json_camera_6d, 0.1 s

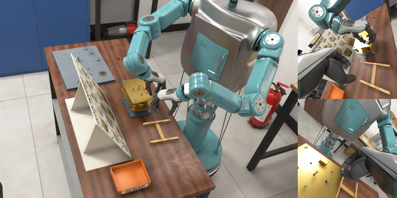R 24 -29 1368, -7 72 69, 96 -15 26, 11, tips 16 33 125, 24 57 125, 6 59 125. L 62 47 1229, -12 72 68, 92 35 -21, 33, tips 16 -23 124, 21 -71 126, 4 -71 126. Base. Camera 1892, 12 -72 -68
{"right": {"position": [0.024, -0.029, 1.368], "rotation": [-0.286, -0.674, 0.681, 0.955, -0.146, 0.257], "gripper": 0.011, "thumb": [0.016, 0.033, 0.125], "index": [0.024, 0.057, 0.125], "middle": [0.006, 0.059, 0.125]}, "left": {"position": [0.062, 0.047, 1.229], "rotation": [0.385, -0.600, 0.701, 0.915, 0.346, -0.206], "gripper": 0.033, "thumb": [0.016, -0.023, 0.124], "index": [0.021, -0.071, 0.126], "middle": [0.004, -0.071, 0.126]}, "base": [0.000, 0.000, 0.000]}

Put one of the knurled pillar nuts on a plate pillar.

{"right": {"position": [0.022, -0.028, 1.369], "rotation": [-0.286, -0.675, 0.680, 0.955, -0.145, 0.257], "gripper": 0.000, "thumb": [0.016, 0.042, 0.122], "index": [0.023, 0.053, 0.124], "middle": [0.006, 0.054, 0.123]}, "left": {"position": [0.062, 0.047, 1.229], "rotation": [0.385, -0.600, 0.701, 0.915, 0.346, -0.206], "gripper": 0.034, "thumb": [0.015, -0.022, 0.125], "index": [0.021, -0.071, 0.126], "middle": [0.004, -0.071, 0.126]}, "base": [0.000, 0.000, 0.000]}
